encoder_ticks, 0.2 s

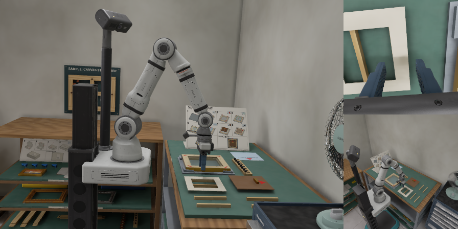R joints 9 18 134 0 27 -11, 420 -57 90, 0 0 -100, -4 100 0, 44. Torso joints 525. Base. Camera 217 -1526 567, 3 99 -16, 100 -2 5
2150,2255,3577,2045,2360,1923,44,525,0,0,2048

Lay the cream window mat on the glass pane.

2149,2300,3581,2044,2310,1925,44,525,0,0,2048
